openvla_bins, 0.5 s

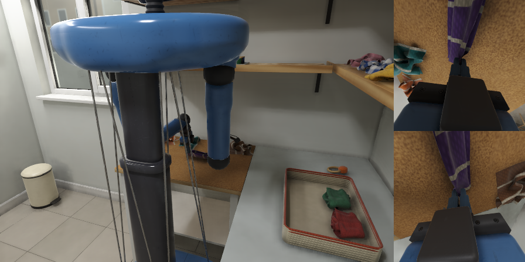R 159 143 1407, 9 83 55, 32 -54 78, 8. L -54 122 1479, 10 83 55, -33 55 -77, 4. Base. Camera 1460, -2 -94 -35

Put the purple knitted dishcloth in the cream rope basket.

127 109 121 137 136 127 18 128 108 123 137 135 126 17 128 128 128
